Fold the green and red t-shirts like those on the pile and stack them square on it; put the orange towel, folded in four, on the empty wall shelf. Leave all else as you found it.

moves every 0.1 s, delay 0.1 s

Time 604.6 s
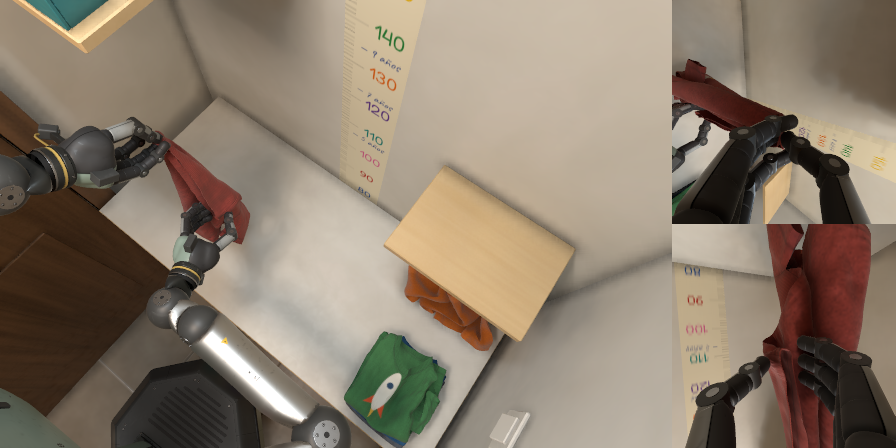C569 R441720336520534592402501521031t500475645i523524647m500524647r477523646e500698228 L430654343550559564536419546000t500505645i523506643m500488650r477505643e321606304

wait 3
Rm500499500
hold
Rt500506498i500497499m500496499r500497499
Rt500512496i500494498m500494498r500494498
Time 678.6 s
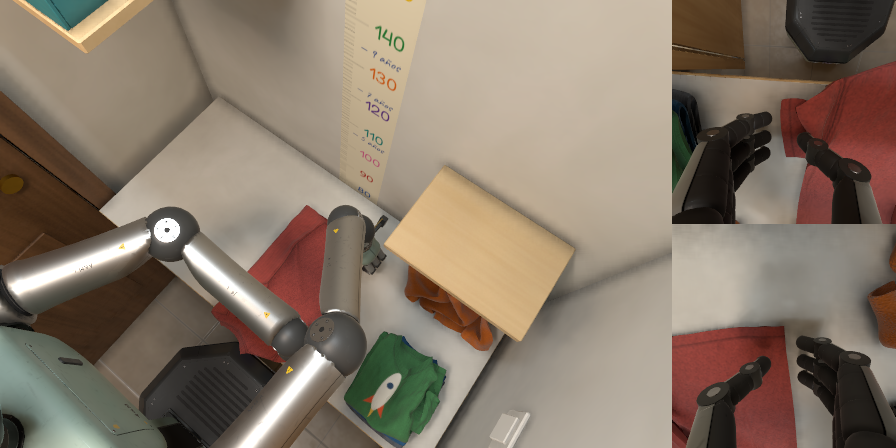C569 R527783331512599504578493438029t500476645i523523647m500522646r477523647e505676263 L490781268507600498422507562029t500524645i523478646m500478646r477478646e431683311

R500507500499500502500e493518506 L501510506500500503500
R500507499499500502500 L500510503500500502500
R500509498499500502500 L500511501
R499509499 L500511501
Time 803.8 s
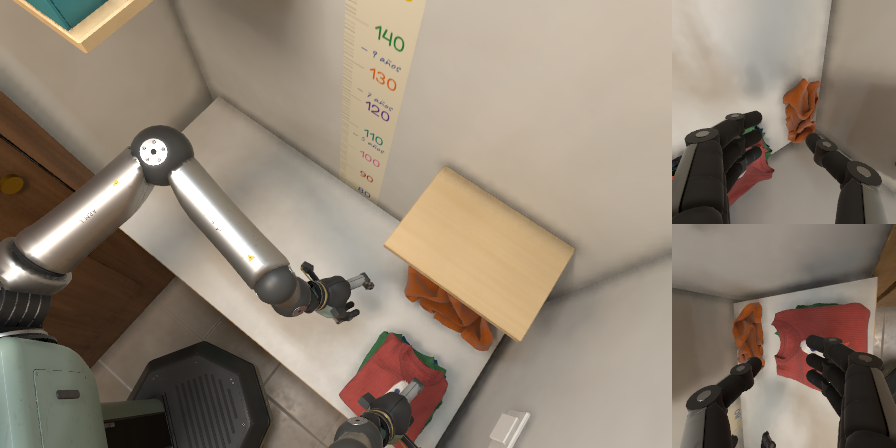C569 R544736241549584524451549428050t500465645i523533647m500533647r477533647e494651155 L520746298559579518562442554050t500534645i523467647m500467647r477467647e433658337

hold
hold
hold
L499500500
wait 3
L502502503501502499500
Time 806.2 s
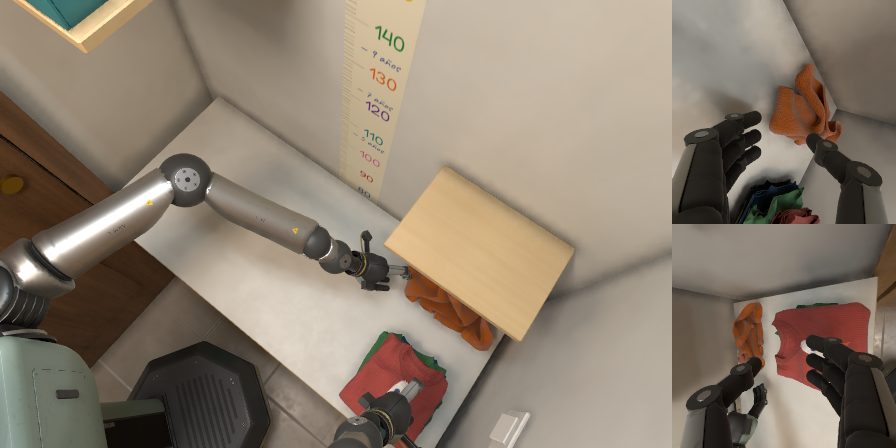C569 R544736241549584524451549428050t500465645i523533647m500533647r477533647e494651155 L547776316568573498573432495051t500535645i523466647m500466647r477466646e436681336

L511513500502504498500
L505506500501502499500
hold
hold
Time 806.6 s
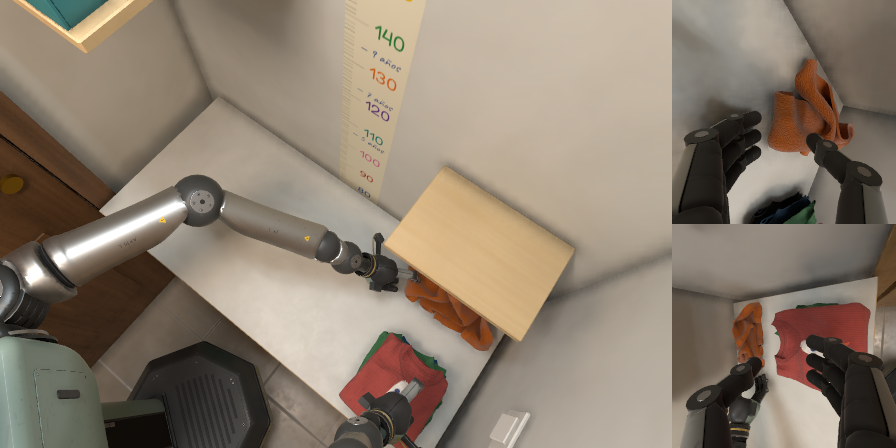C569 R544736241549584524451549428050t500465645i523533647m500533647r477533647e494651155 L553783316569572495571431487051t500535645i523466647m500466647r477466646e439688330

hold
hold
hold
L501499502
L503500505
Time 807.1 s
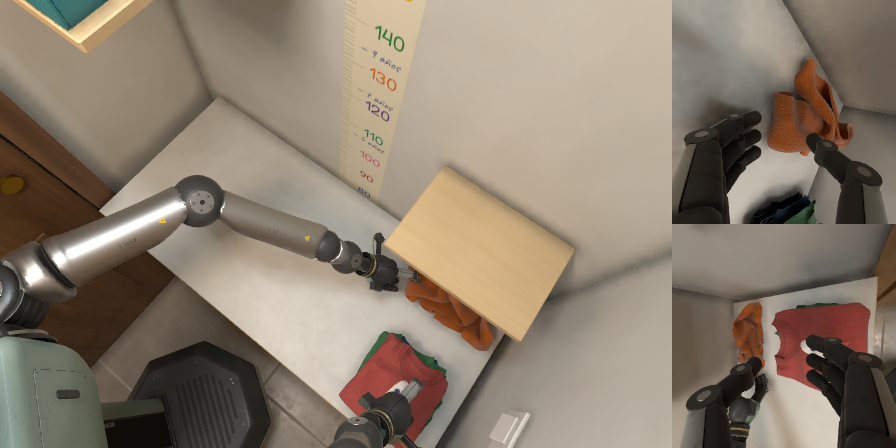C569 R544736241549584524451549428050t500465645i523533647m500533647r477533647e494651155 L553783317569572495571431487051t500535645i523466647m500466647r477466646e439688330

L504501507
L505501508
L506500507
L505500506i500501500m500501500r500501500
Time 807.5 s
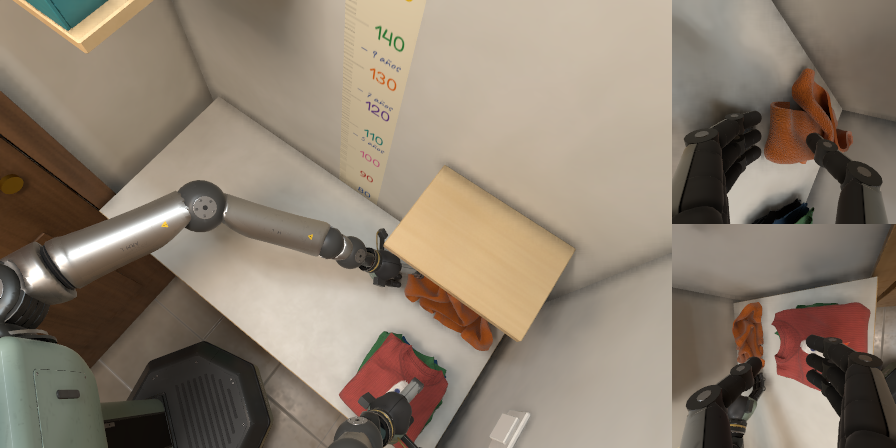C569 R544736241549584524451549428050t500465645i523533647m500533647r477533647e494651155 L556783320569572495571431487051t500535645i523466647m500466647r477466646e440690328

L506500504
L506500501r500500501
L506500499r500501500
L505499499t500498500i500502500m500502500r500502500
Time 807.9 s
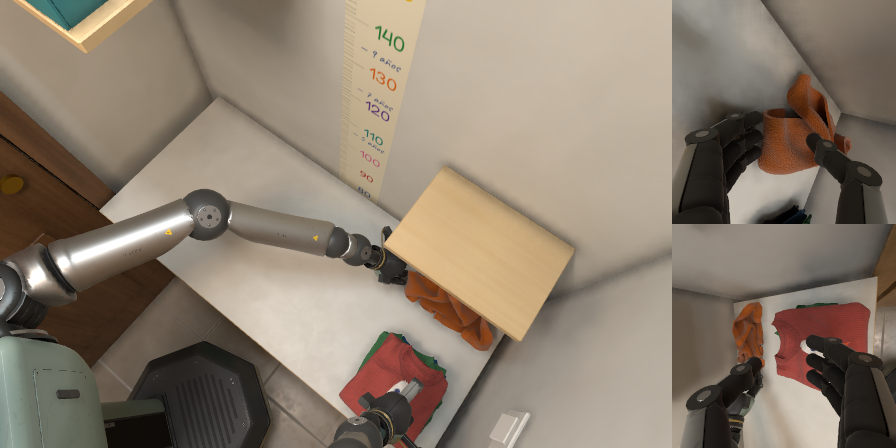C569 R544736241549584524451549428050t500465645i523533647m500533647r477533647e494651155 L559784322569572495571431487051t500535645i523467647m500467647r477466647e442692325

L501499498i500501500m500501500
L498500500t500493499i500503499m500503499r500503499
L496501501t500497500i500503500m500503500r500503500
L496501500t500495500i500505500m500505500r500505500
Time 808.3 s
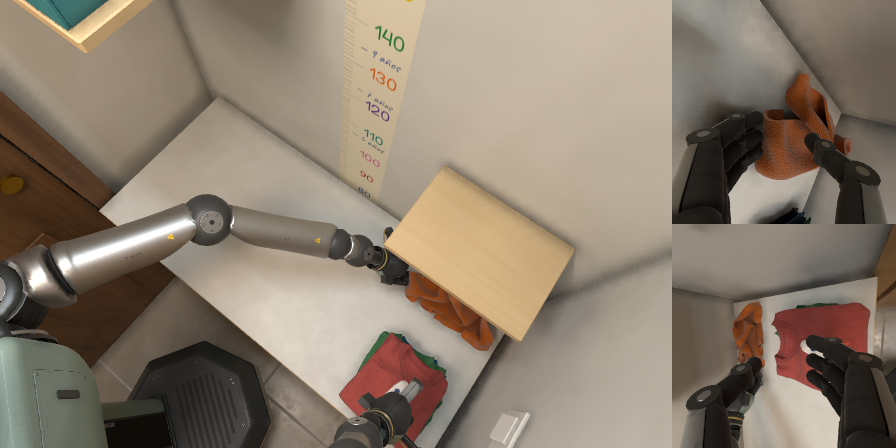C569 R544736241549584524451549428050t500465645i523533647m500533647r477533647e494651155 L560784321569572495571431487045t500532645i523469646m500469646r477469646e443694323

L496501500
Lt500498500i500501500m500501500r500501500
L496500500t500493499i500503500m500503500r500503500
L496501500t500498500
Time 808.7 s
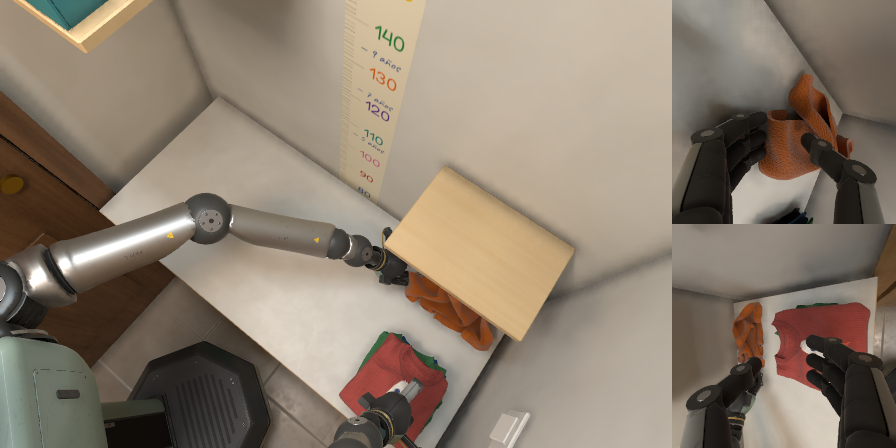C569 R544736241549584524451549428050t500465645i523533647m500533647r477533647e494651155 L559785321569572495571431487039t500529645i523472646m500472646r477472646e442694323

L496501501t500496500i500505500m500505500r500505500
L496501500t500496500i500505500m500505500r500505500
Li500505500m500505500r500505500
L497500500t500496500i500505500m500505500r500505500
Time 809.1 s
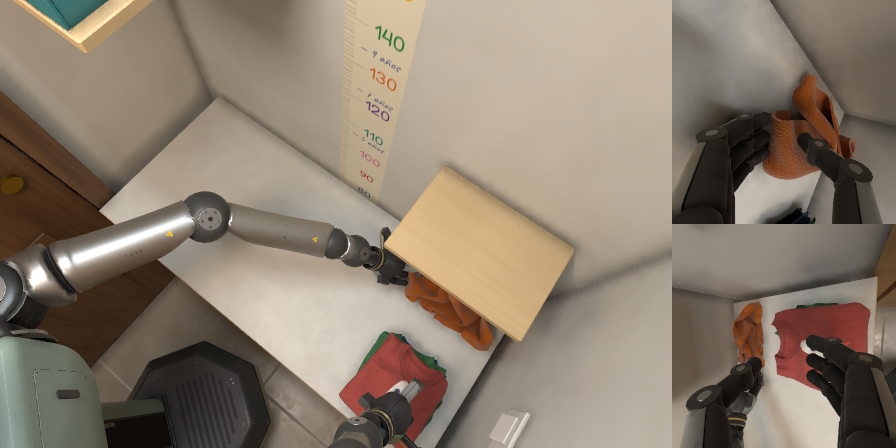C569 R544736241549584524451549428050t500465645i523533647m500533647r477533647e494651155 L558786322569572496571431487029t500524644i523477646m500477646r477477646e442694324

L496501500t500496500i500505500m500505500r500505500
L496501500i500505500m500505500r500505500
L496501500t500496500i500505500m500505500r500505500
Lt500496500
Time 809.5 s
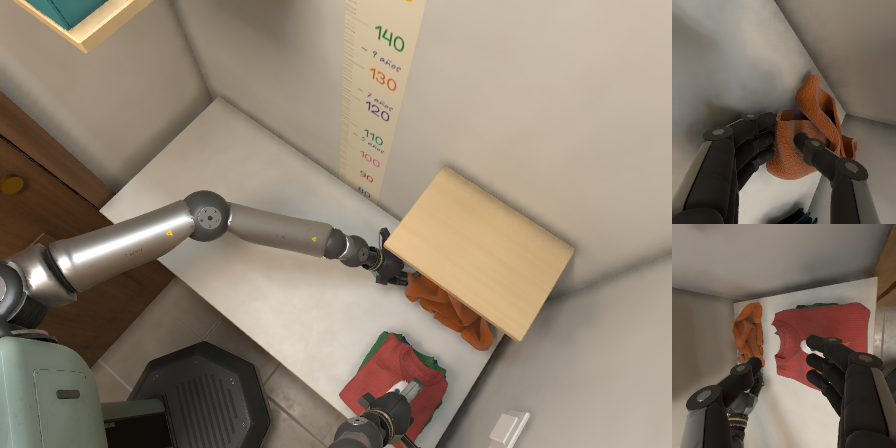C569 R544736241549584524451549428050t500465645i523533647m500533647r477533647e494651155 L557787322569572496571431487019t500520644i523483646m500483646r477483647e441694325

L497500500
Lt500496499i500503499m500503499r500503499
Lt500490496i500506498m500506498r500506498
Lt500487494i500508497m500508497r500508497
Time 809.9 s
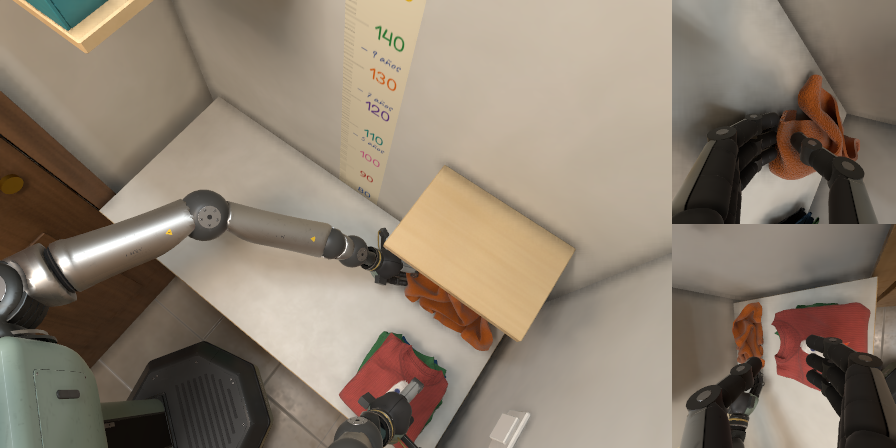C569 R544736241549584524451549428050t500465645i523533647m500533647r477533647e494651155 L556787322569572495571431487012t500516644i523486646m500486646r477487646e441694325

Lt500489495i500506498m500506498r500506498
Lt500492497
Lt500494498i500502500m500507498r500503500
Lt500494498
Li500502500m500508498r500503499
Lt500493498r500503499
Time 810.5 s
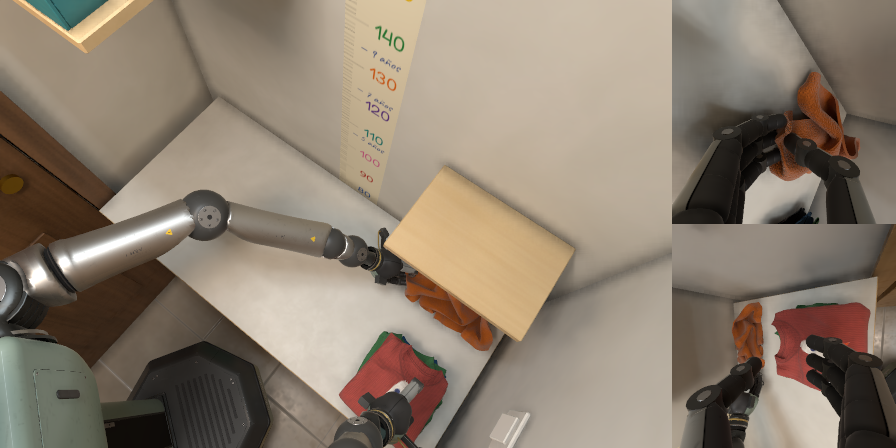C569 R544736241549584524451549428050t500465645i523533647m500533647r477533647e494651155 L556787322569572496571431487004t500509642i523494644m500487647r477493645e441694325

Lm500509497
Li500502499r500503499
Lt500492497m500510497
Li500502500r500504499
hold
Li500502500
Lt500492496m500511496
Lt500491496i500502499
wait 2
L493493502
L487488504500499500500
L481481507500498499500
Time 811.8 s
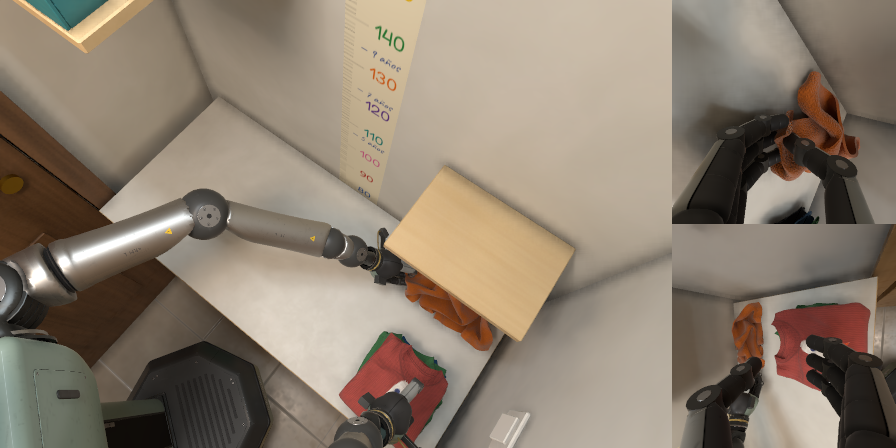C569 R544736241549584524451549428050t500465645i523533647m500533647r477533647e494651155 L556787322569572496571431487003t500508642i523496644m500487647r477494645e440693327

L476477509500497500500
L474473510499497500500
L475473508499498500500
L476473508499498500500
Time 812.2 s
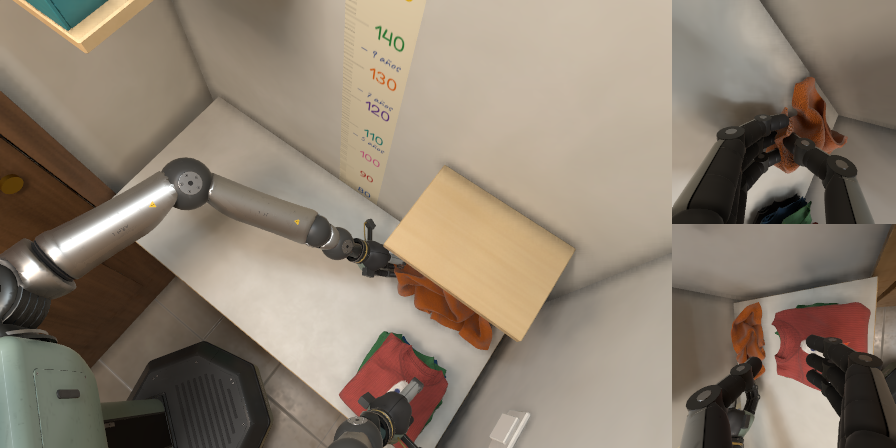C569 R544736241549584524451549428050t500465645i523533647m500533647r477533647e494651155 L546777326570572498571431490003t500508642i523496644m500487647r477494645e433683339

L476471507499497500500e482477518
L476472507500496499500
L476472508500496499500
L475473508499496499500
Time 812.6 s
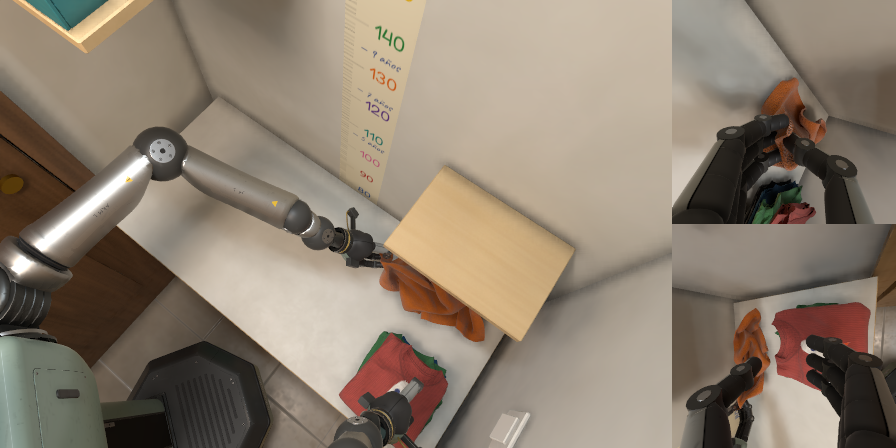C569 R544736241549584524451549428050t500465645i523533647m500533647r477533647e494651155 L536765329570571501571430494003t500508642i523496644m500487647r477494645e423673348

L476471507499496498500
L476470507499496499500
L478470506499496499500
L480469505500496499500
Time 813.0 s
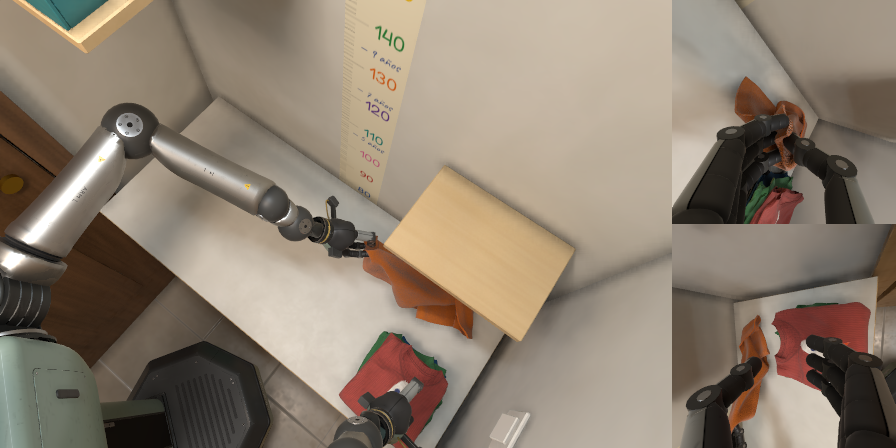C569 R544736241549584524451549428050t500465645i523533647m500533647r477533647e494651155 L525753333571570505570429499003t500508642i523496644m500487647r477494645e411667356

L482469503500497499500e483485506
L485469501499496499500e485485504
L487469499499496499500e489487502
L489467497500496498500
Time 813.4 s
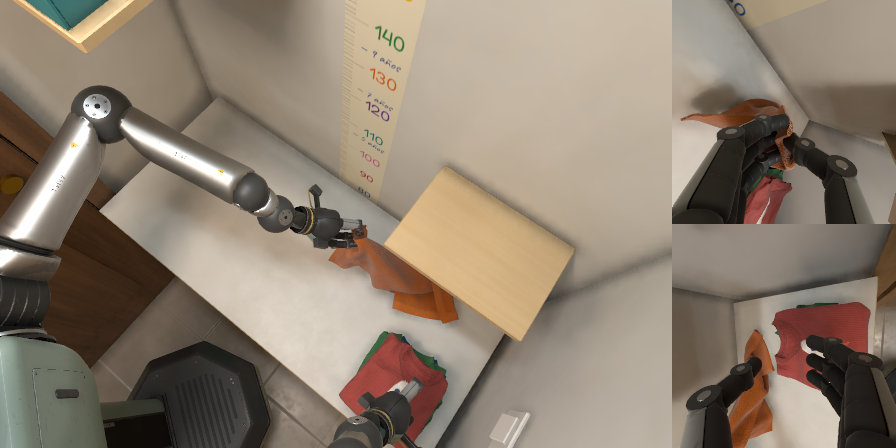C569 R544736241549584524451549428050t500465645i523533647m500533647r477533647e494651155 L518740335572569508568427504003t500508642i523496644m500487647r477494645e402660359

L490466496500496498500
L491466495500497499500
L491465495500497499500
L492464496500496498500r500504498
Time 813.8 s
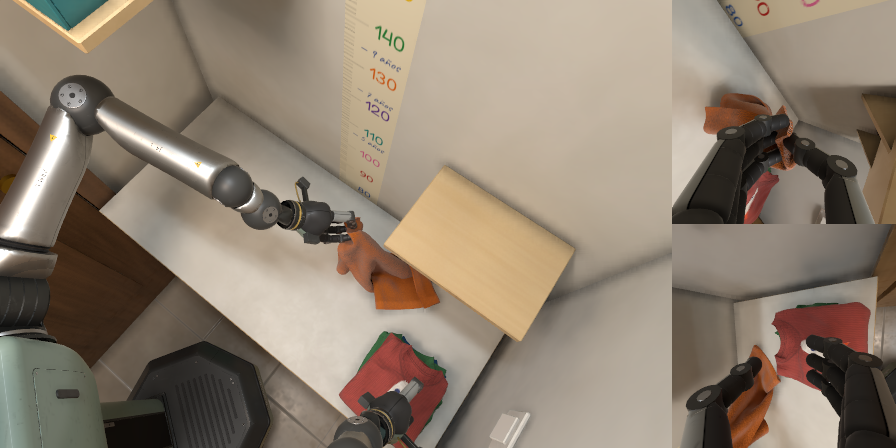C569 R544736241549584524451549428050t500465645i523533647m500533647r477533647e494651155 L513726334573567512566426508003t500508642i523496644m500487647r477494645e397655360

L492464496500496498500e496482496
L492463495500496499500
L493464494500496499500
L494464494501497498500
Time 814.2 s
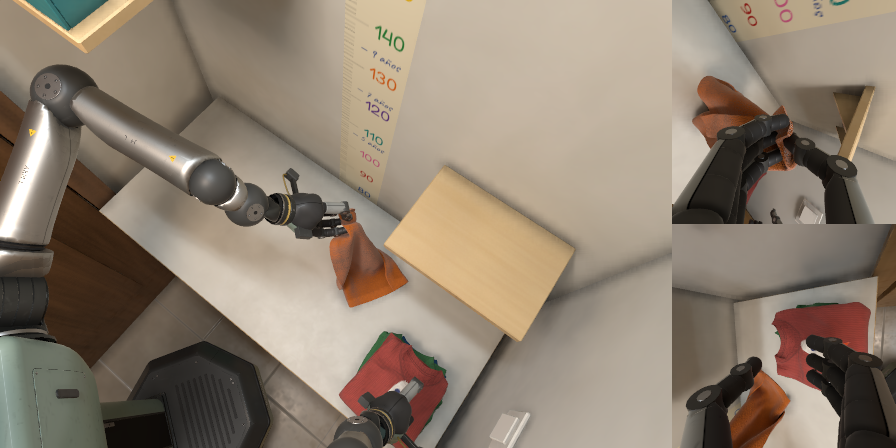C569 R544736241549584524451549428050t500465645i523533647m500533647r477533647e494651155 L510709332574565516564424512003t500508642i523496644m500487647r477494645e393647359

L495463495501497498500
L495464495500497499500
L496464494500497499500e501481491
L497463493500497498500e502480490
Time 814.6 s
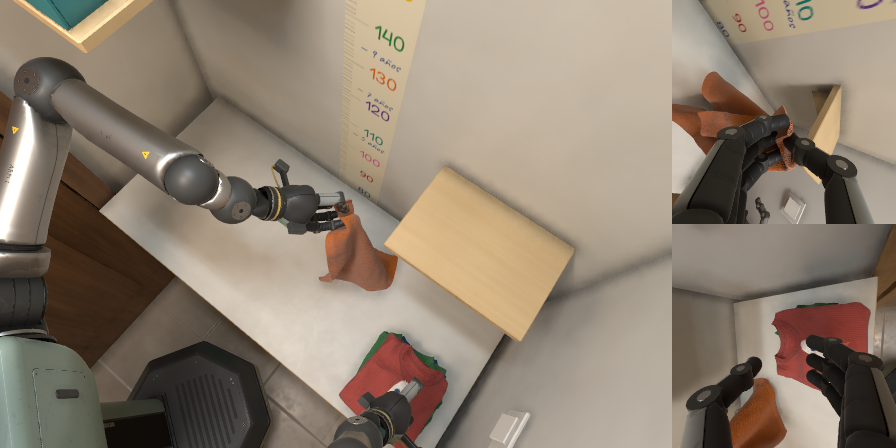C569 R544736241549584524451549428050t500465645i523533647m500533647r477533647e494651155 L508694330575563520561422515003t500508642i523496644m500487647r477494645e392641357

L498464492500497498500e503482490
L500464492500497499500e505482489
L501465492500497499500e506482487
L502464491501497499500
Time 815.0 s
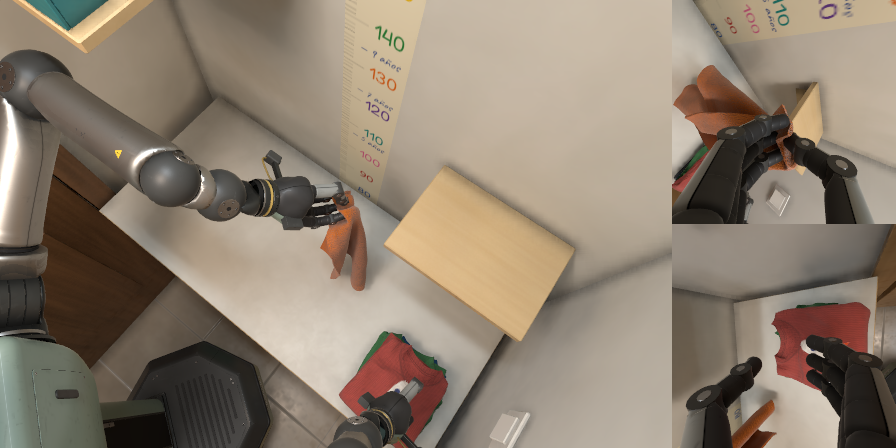C569 R544736241549584524451549428050t500465645i523533647m500533647r477533647e494651155 L507678328575561524559421518004t500508642i523496644m500487647r477494645e393632352

L502464491501497498500
L503464490500498498500
L503467490500498499500
L503471492500498499500
